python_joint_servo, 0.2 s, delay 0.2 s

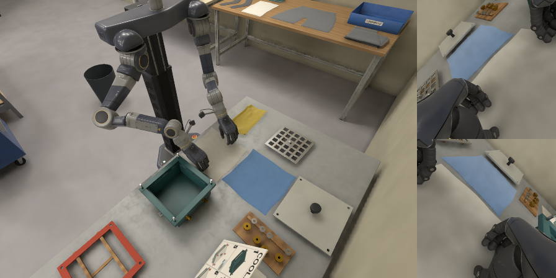R joints 71 58 -105 97 38 -47 30, 498 -252 18, 0 0 -100, 98 18 0, 35, tips 15 22 124, 21 72 125, 4 72 125, -13 72 121, -27 75 109. L joints -22 22 -19 83 -10 -72 29, 495 -50 18, 0 0 -100, -98 22 0, 36, tips 15 -22 124, 21 -72 126, 4 -72 125, -12 -73 122, -27 -75 110. Torso joints 648. Base. Camera 976 -631 916, -47 44 -76, 73 68 -5
right.servo_j([1.247, 1.016, -1.840, 1.686, 0.668, -0.816, 0.527])
right.gripper.move(0.035)
right.move_thumb(0.015, 0.022, 0.124)
right.move_index(0.021, 0.072, 0.125)
right.move_middle(0.004, 0.072, 0.125)
right.move_ring(-0.013, 0.072, 0.121)
right.move_little(-0.027, 0.075, 0.109)
left.servo_j([-0.380, 0.388, -0.329, 1.452, -0.180, -1.248, 0.509])
left.gripper.move(0.036)
left.move_thumb(0.015, -0.022, 0.124)
left.move_index(0.021, -0.072, 0.126)
left.move_middle(0.004, -0.072, 0.125)
left.move_ring(-0.012, -0.073, 0.122)
left.move_little(-0.027, -0.075, 0.110)
torso.move(0.648)
base.move(0.000, 0.000, 0.000)

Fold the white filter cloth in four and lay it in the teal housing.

right.servo_j([1.243, 1.000, -1.847, 1.661, 0.657, -0.798, 0.522])
right.gripper.move(0.036)
right.move_middle(0.004, 0.071, 0.125)
right.move_little(-0.027, 0.074, 0.109)
left.servo_j([-0.379, 0.385, -0.329, 1.430, -0.182, -1.224, 0.512])
left.gripper.move(0.035)
left.move_thumb(0.015, -0.021, 0.124)
left.move_little(-0.027, -0.074, 0.110)
